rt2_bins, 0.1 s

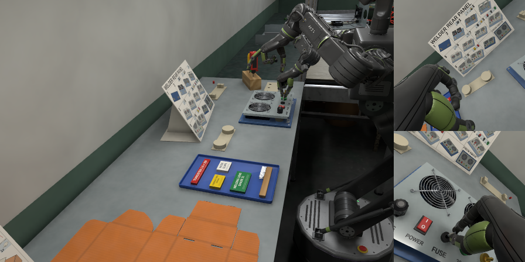R 380 -45 103, 5 0 -100, 100 0 5, 0, tips 17 36 125, 17 51 126, 6 45 62, -10 43 56, -22 42 51. L 404 266 329, -1 -1 -100, -100 1 1, 61, tips 14 -6 125, 19 -31 88, 4 -132 119, -9 -33 67, -19 -34 62. Base. Camera 239 1443 690, 34 -81 -47, -93 -35 -7

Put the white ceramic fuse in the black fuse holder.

0 129 128 127 127 134 128 255 128 128 128 128 128 128 128 128 128 128 128 128 128 128 128 128 128 128 128 128 128 93 128 128 128 128 128 128 128 128 128 128 128 128 128 128 128 128 128 128
